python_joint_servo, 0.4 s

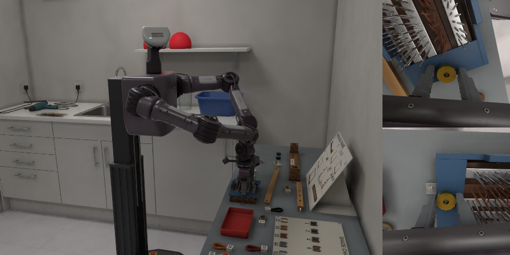R joints 72 7 -97 70 -75 -14 145, 475 9 56, 0 0 -100, -12 99 0, 30. L joints 95 29 -131 93 -51 2 -144, 474 173 56, 0 0 -100, -89 45 0, 37. Torso joints 759. Base. Camera 662 -1529 768, -26 93 -25, 96 27 -2
right.servo_j([1.255, 0.125, -1.686, 1.220, -1.314, -0.244, 2.534])
right.gripper.move(0.030)
left.servo_j([1.659, 0.503, -2.291, 1.621, -0.886, 0.039, -2.505])
left.gripper.move(0.037)
torso.move(0.759)
base.move(0.000, 0.000, 0.000)

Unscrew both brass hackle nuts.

right.servo_j([1.241, 0.128, -1.668, 1.216, -1.323, -0.262, 2.688])
right.gripper.move(0.000)
left.servo_j([1.675, 0.490, -2.321, 1.623, -0.864, 0.053, -2.647])
left.gripper.move(0.000)
